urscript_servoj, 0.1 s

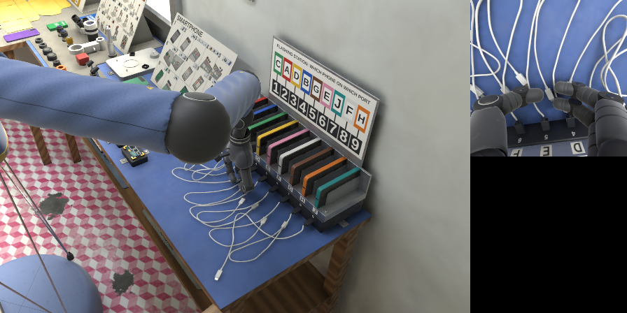R joints 92 57 -114 102 -67 -5 59, 714 -429 25, 3 0 -100, 25 97 0, 16, tips 0 -20 158, 15 19 160, -15 18 160. Torso joints 718. Base. Camera 108 -1206 1001, 45 60 -66, 81 -59 1
servoj([1.6028, 0.9937, -1.9847, 1.7886, -1.1707, -0.0944, 1.0348])
rq_move(229)
set_thumb([0.000, -0.020, 0.158])
set_index([0.015, 0.019, 0.160])
set_middle([-0.015, 0.018, 0.160])
set_torso([0.718])
set_base([0.000, 0.000, 0.0000])

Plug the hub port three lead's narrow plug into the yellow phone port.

servoj([1.6031, 0.9964, -1.9780, 1.8122, -1.1717, -0.0904, 1.0365])
rq_move(228)
set_thumb([0.000, -0.019, 0.159])
